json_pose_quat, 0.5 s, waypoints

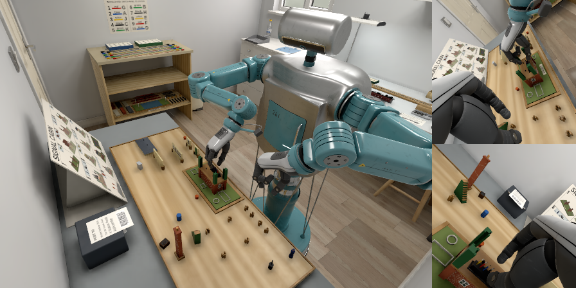R 474 9 118, 8 -1 -100, 100 4 8, 7, tips 16 31 125, 16 63 125, 7 43 72. L 482 263 233, 0 -1 -100, -35 94 -1, 11, tips 15 -28 125, 16 -65 126, 6 -44 75. Base. Camera 844 542 680, -46 -66 -59, -84 54 4
{"right": {"position": [0.474, 0.009, 0.118], "rotation": [0.034, 0.691, 0.722, 0.025], "gripper": 0.007, "thumb": [0.016, 0.031, 0.125], "index": [0.016, 0.063, 0.125], "middle": [0.007, 0.043, 0.072]}, "left": {"position": [0.482, 0.263, 0.233], "rotation": [0.000, 0.176, -0.984, 0.003], "gripper": 0.011, "thumb": [0.015, -0.028, 0.125], "index": [0.016, -0.065, 0.126], "middle": [0.006, -0.044, 0.075]}, "base": [0.000, 0.000, 0.000]}

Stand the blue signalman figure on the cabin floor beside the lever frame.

{"right": {"position": [0.475, -0.014, 0.148], "thumb": [0.015, 0.031, 0.124], "index": [0.016, 0.064, 0.125], "middle": [0.006, 0.044, 0.074]}, "left": {"position": [0.475, 0.290, 0.202], "thumb": [0.015, -0.029, 0.125], "index": [0.015, -0.065, 0.126]}, "base": [0.001, 0.000, 0.000]}
